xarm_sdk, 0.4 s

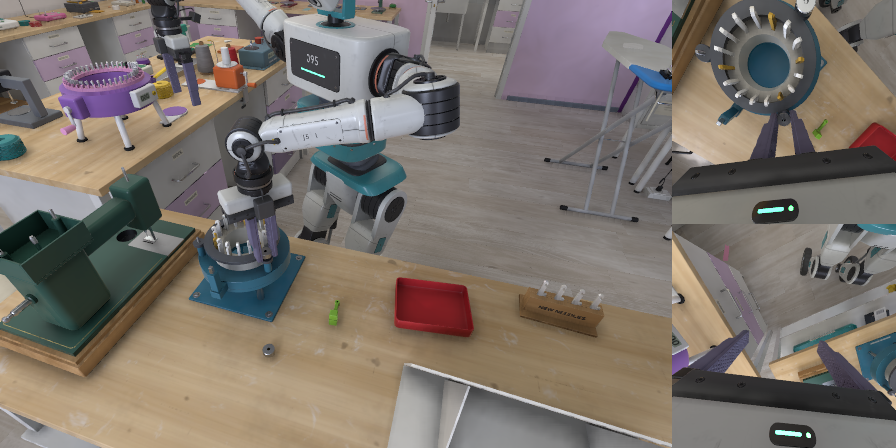R 375 -332 303, 0 0 -100, 0 100 0, 128. L 497 266 161, 0 1 -100, -99 17 0, 22. Base. Camera 744 759 685, -52 -57 -64, -75 66 2
right.set_servo_cartesian([375.3, -332.5, 302.6, 180.0, 0.0, -180.0])
right.set_gripper_position(850)
left.set_servo_cartesian([496.6, 266.2, 161.2, -180.0, 0.4, -99.7])
left.set_gripper_position(148)
base.move(0.0, 0.0, 0.0)

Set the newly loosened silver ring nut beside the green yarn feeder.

right.set_servo_cartesian([375.2, -332.5, 302.9, 180.0, 0.0, -180.0])
left.set_servo_cartesian([496.1, 264.7, 164.3, -180.0, 0.2, -68.7])
left.set_gripper_position(2)
